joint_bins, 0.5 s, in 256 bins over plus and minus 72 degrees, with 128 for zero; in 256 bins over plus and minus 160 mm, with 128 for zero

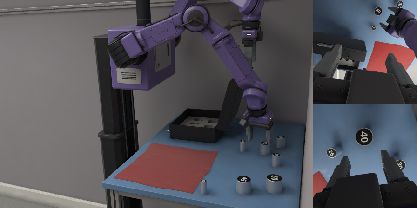R joints 119 -10 5 86 43 -34 -85, 550 -95 79, 8 29 -96, 97 -26 0, 66. L joints 150 -8 34 83 12 -81 60, 492 2 364, 0 0 -100, 0 -100 0, 94. Torso joints 817. Base. Camera 667 -1396 608, -37 89 -28, 93 37 -5

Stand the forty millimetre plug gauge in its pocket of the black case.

132 125 129 128 128 124 134 179 128 128 128 128 128 128 128 255 128 128 128 128
